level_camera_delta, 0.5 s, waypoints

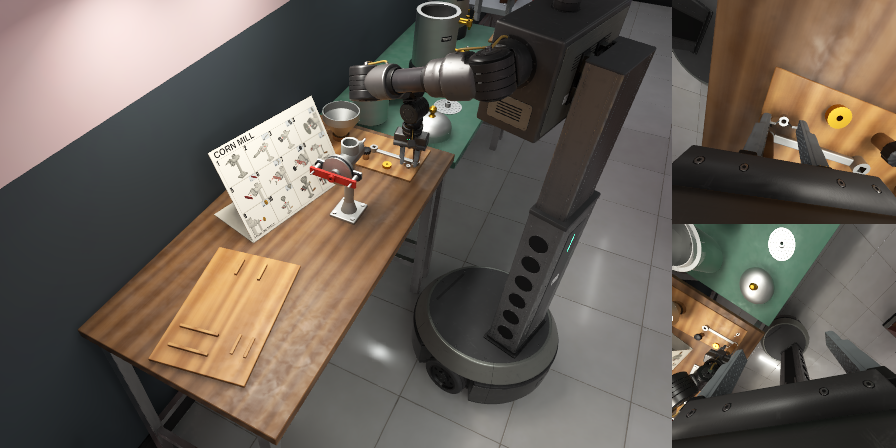R 516 713 1740, 0 100 0, 94 0 35, 110. L 247 1118 1471, 0 100 0, -94 0 35, 36. Base. Camera 1155, 0 69 72, 100 1 0

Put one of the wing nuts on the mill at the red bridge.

R500500500 L473334523518486485489
